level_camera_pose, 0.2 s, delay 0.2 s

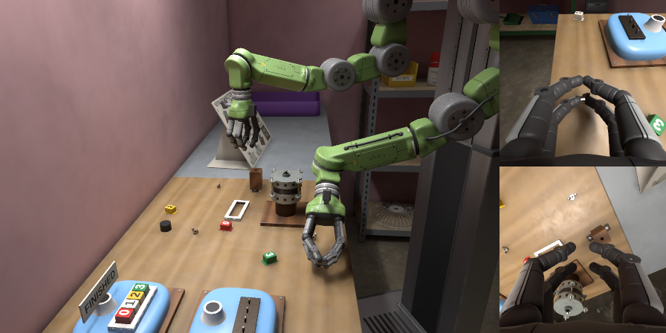R -33 389 1167, 0 100 0, 64 0 77, 19, tips 19 -17 146, 18 18 146, -18 18 147, -18 -18 147. L 144 512 705, -18 61 -77, -97 0 23, 0, tips 18 6 147, 18 -6 146, -18 -9 147, -18 10 147. Base. Camera 563, -1 37 93, 100 4 0
R492597542500600500564500577019t500500500i500500500m500500500r500500500 L536628426482561423403500523000t500500500i500500500m500500500r500500500 B500500500

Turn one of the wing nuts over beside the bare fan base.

Ri500501500 L533629422468528410406500534000t500498499i500504498m500505498r500495498
